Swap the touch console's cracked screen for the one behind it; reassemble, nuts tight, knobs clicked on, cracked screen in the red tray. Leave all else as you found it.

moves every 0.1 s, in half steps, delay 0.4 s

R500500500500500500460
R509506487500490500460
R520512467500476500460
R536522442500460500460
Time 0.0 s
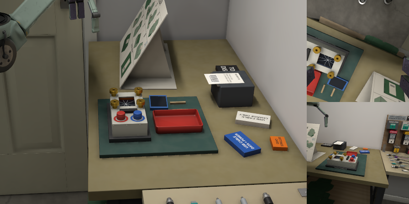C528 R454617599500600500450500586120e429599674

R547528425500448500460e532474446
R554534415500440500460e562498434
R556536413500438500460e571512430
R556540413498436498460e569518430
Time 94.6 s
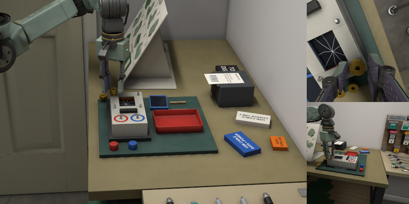C528 R474660590500600500408500540031e443618672

R500500500500628500500e500502500
R500500500500618500469e496492500
R500500500500578500500
R500500500500520500500
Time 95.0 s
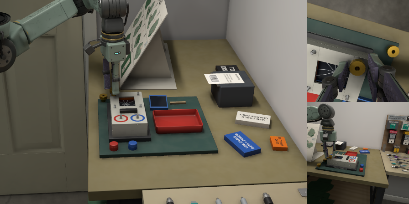C528 R474660590500600500474500596031e442618672

R500500500500454500500e488476501
R500500500500404500500
R500500502500378500500e480460499
R500500502500370500500e486474499
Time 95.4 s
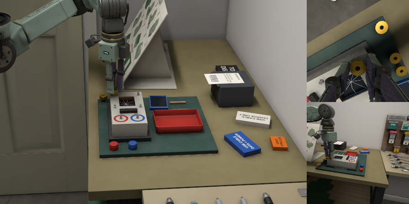C528 R474660590500600500539500592023e442617672

R500500502500374502500e496494500
R500500502500372502500e500500500
R500500502500370500500e502502500
R498500502502374500500e502502500
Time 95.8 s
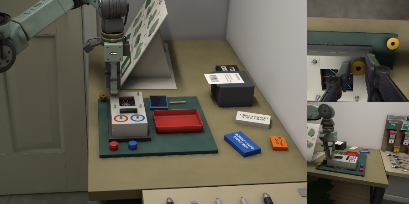C528 R474660590500600500475500597022e439611672

R498500502502374500500e496494500
R498500502500374500500e498498500
R498500502500372502500e500502500
R498500502500372502500e500500500
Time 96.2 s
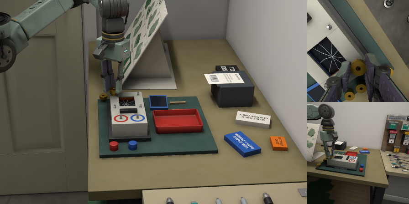C528 R474660590500600500409500540022e439610672

R498500500500374502500e502502500
R498500500500372502500e502502500
R498500500500370502500e502504500
R498500500500372500500e502504500
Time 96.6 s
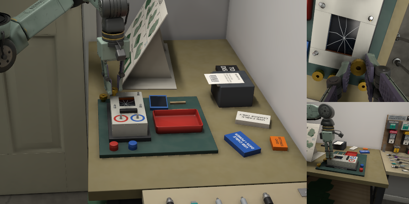C528 R475660590500600500411500455022e438610672

R498500500500374500500e496494500
R498500500500374500500e500500500
R498500498500372500500e502502500
R498500498500376500500e502500498
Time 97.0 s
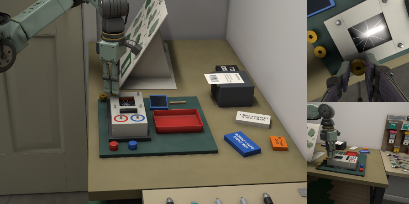C528 R474660590500600500480500402022e438610672

R500500498500374500500e500500500
R500500498500382500500e496494500
R500500498500422500500
R500500500500470500500
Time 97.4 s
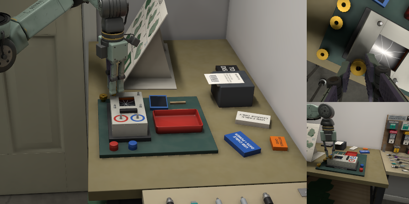C528 R474660590500600500572500430022e438609672

hold
hold
R500500498500500500510
R500500498500510500509
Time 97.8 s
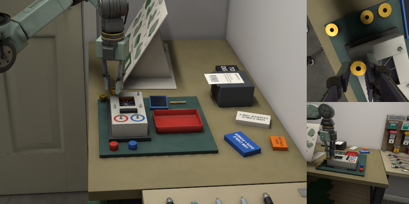C528 R474660590500600500598500479022e438608672

R500500500500552500500
R500500502500596500500e524550506
R500500500500620500500
R500500498500626502500e520538499
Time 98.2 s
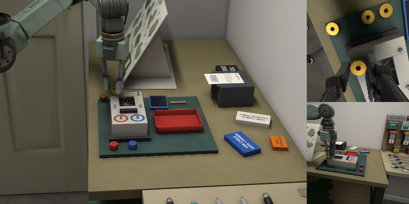C528 R474660590500600500597500477030e438608672

R500500500500624500500e508516499
R500500500500626500500e502506500
R500502500500626500500e504510500
R500500500500626500500e500498500
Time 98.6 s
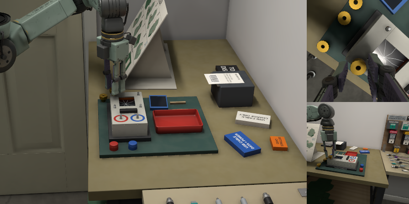C528 R474660590500600500555500416031e442617672

R500500500500626500500e502504500
R500500500500624500500e498496500
R500500500500624500500e498496500
R500500502500624500500e500500500
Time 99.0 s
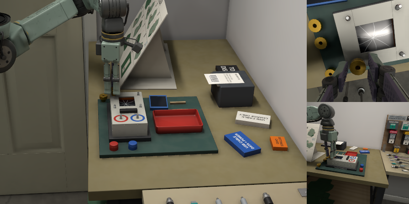C528 R474660590500600500479500402031e443618672

R500500500500626500500e498498502
R502500500500628500500e502504500
R500500500500628500500e498496500
R500500500500628500500e500500500
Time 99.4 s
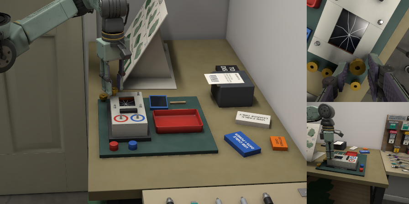C528 R474659590500600500411500454031e442618672

R500500500500626500500e500498500
R500500500500628500500e500496498
R500500500500626500500e502502498
R500500500500628500500e498496500
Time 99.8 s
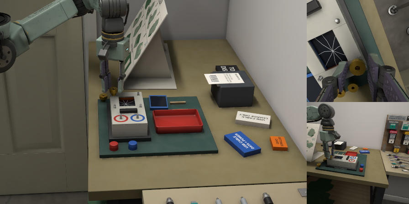C528 R474660590500600500408500540031e443618672

R500500500500626500500e500502500
R500500500500618500469e496494502
R500500500500576500500
R500500500500522500500
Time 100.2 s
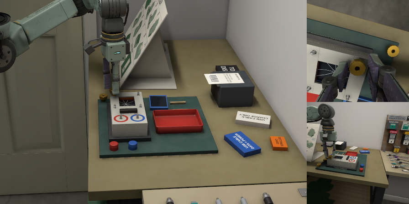C528 R474660590500600500474500597031e443618672

R500500500500456500500e488476501
R500500502500404500500
R500500502500376500500
R500498502500372500500e486470497
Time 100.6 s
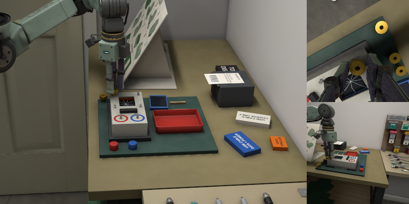C528 R474660590500600500538500592023e442617672

R500498502500374502500e500498498
R500498502500372502500e500498498
R500498502500372500500e500500498
R500498502502372500500e502504500
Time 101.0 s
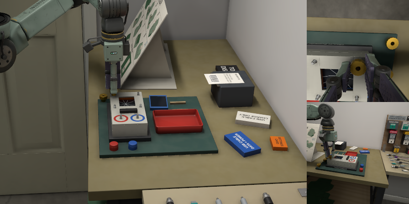C528 R474660590500600500475500597022e439610672

R500498502502372502500e500496498
R498498502502372500500e500498500
R498496502500370500500e502504500
R498496502500374502500e500500500
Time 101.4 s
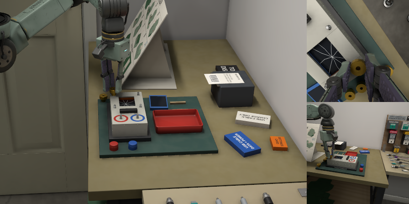C528 R474659590500600500409500542022e438609672

R498496502500370502500e498498500
R498496502500370502500e498496500
R498496502500370500500e500500500
R498496500500374500500e502502500
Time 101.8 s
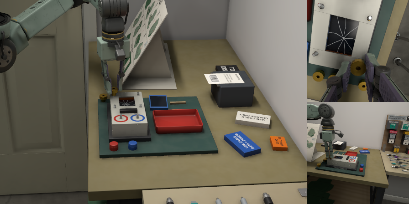C528 R474659590500600500410500456022e438610672

R498496500500370502500e500498498
R498494500500372502500e500498498
R498494500500372500500e500500500
R498494500500372500500e498496500
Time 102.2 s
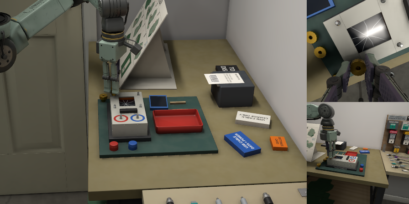C528 R474659590501600500479500402022e438609672

R500496500500372500500e502502500
R500500500500380500500e496492498
R500500500500424500500
R500500500500466500500
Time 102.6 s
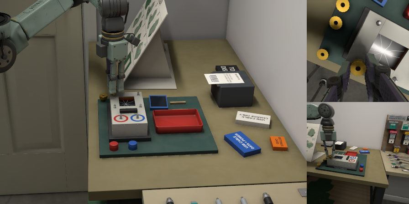C528 R474659590500600500563500422022e438609672

R500500500
hold
R500496500
R500482500
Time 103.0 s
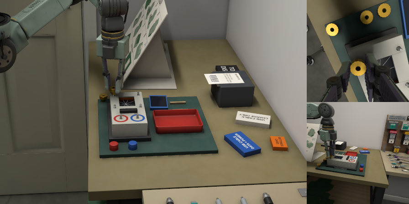C528 R474659590501600500598500479022e437608672

R500468504500506500500
R498462524500536500500
R499466548500570500500
R499486570500592502500e487560545
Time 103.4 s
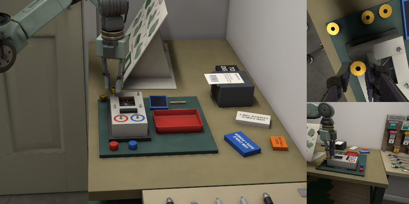C528 R474658590500600500598500480022e437607672

R501510578500598500500e471550550
R500546560502600500500e465530542
R500572534502598500500e476528531
R499586514502588500500
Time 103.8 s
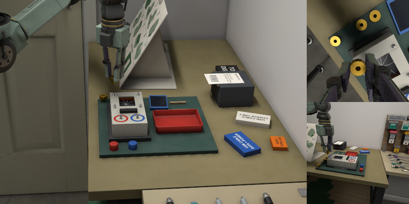C528 R474651596501600499586499450022e435609674

R500580504500566500500
R498562500500540500500
R500540498
R500520500
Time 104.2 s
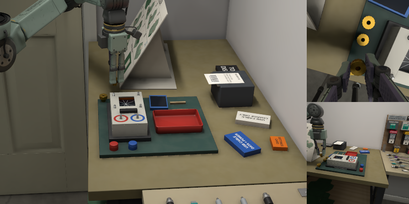C528 R474661607500600500535500406022e430617683

R500508500500500498510
R500502500
R500500500500502500500
R500500500
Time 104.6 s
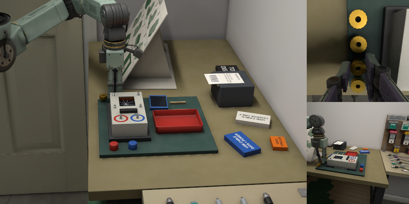C528 R474673607499600500511500401022e431626685

hold
hold
R500470500498508500500e496480496
R500440500498522500492e488450493
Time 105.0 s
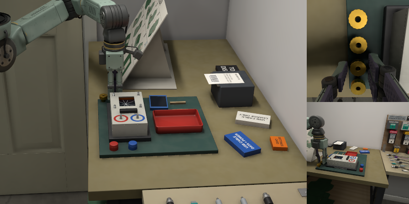C528 R474674607500600500510500401032e431627685

R500422498500560500500e495452490
R503426492500598500500e501458484
R507444480500618500500e520480477
R510456465500624500500e528474468
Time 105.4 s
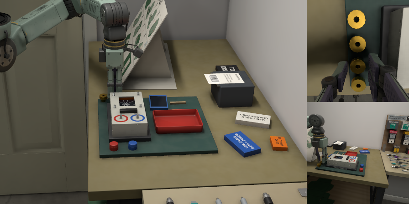C528 R474670607500600500506500400032e431626685

R516478445500624500500e549494457
R520490431500624500500e558494446
R523500425500624500500e560500442
R523500423500624500500e560508440
